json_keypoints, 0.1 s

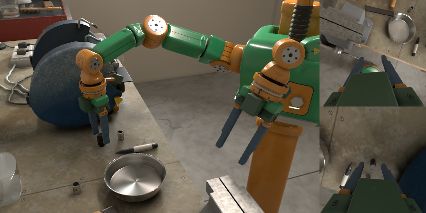R 340 -452 38, -3 1 -100, -39 -92 0, 50. L 374 -69 138, 27 -29 -92, -33 -92 19, 50. Camera 911 26 544, -78 -39 -49, -45 89 0
{"right": {"points": [343.7, -453.5, 157.7, 353.8, -420.0, 37.7, 326.2, -484.3, 37.8]}, "left": {"points": [341.8, -34.8, 248.3, 362.7, -101.4, 144.7, 385.7, -36.7, 131.3]}}

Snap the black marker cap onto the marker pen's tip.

{"right": {"points": [344.3, -453.1, 158.0, 346.6, -438.0, 38.1, 334.7, -465.5, 38.1]}, "left": {"points": [341.9, -34.8, 248.2, 362.7, -101.5, 144.6, 385.7, -36.7, 131.2]}}
